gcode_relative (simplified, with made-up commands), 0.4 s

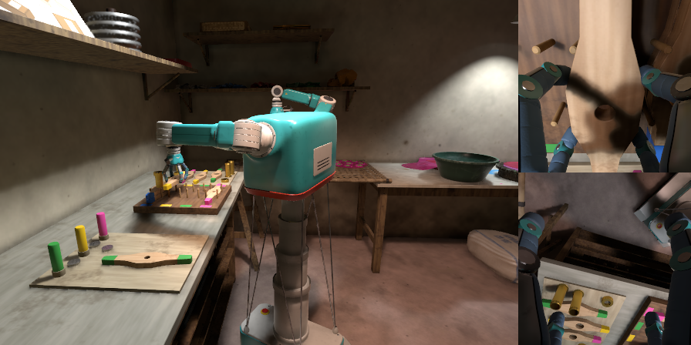R 339 -470 311, 0 0 -100, 0 100 0, 126, tips 0 -73 123, 72 0 123, 0 72 123, -72 0 123. L 563 130 115, 0 0 -100, 31 95 0, 76, tips 0 45 123, 44 0 123, 0 -44 123, -44 0 123. Base. Camera -520 1079 499, 52 -82 -25, -84 -54 -1

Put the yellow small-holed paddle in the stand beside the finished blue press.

T2 G91 G1 X-1.6 Y-3.1 Z-22.4 A0.2 B-0.8 C0.4 S60.9
